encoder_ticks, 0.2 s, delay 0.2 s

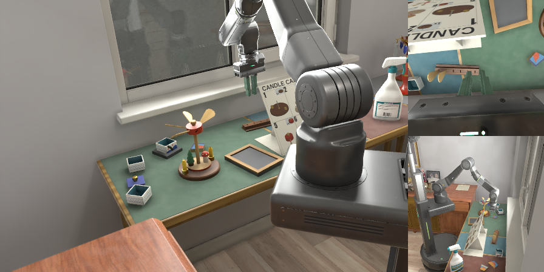R joints 52 57 66 -2 58 -9, 375 -523 184, -4 0 -100, 66 75 -3, 16. Torso joints 507. Base. Camera 30 753 645, 36 -83 -43, -93 -36 -9
2640,2698,2800,2020,2709,1945,16,507,0,0,2048

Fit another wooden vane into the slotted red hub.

2724,2803,2623,2034,2783,1899,16,507,0,0,2048
